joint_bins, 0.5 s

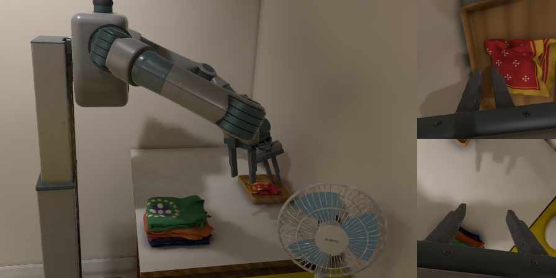R joints 68 45 -91 120 60 -84 52, 519 -214 972, 13 -4 -99, 42 -90 9, 80. L joints 70 6 -110 55 63 -48 -26, 768 34 834, 37 -2 -93, -93 4 -37, 20. Torso joints 888. Base. Camera 33 -1435 1539, 26 91 -32, 96 -26 5

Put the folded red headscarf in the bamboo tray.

128 128 128 128 128 128 128 159 137 138 129 157 120 117 144 40 128 128 128 128
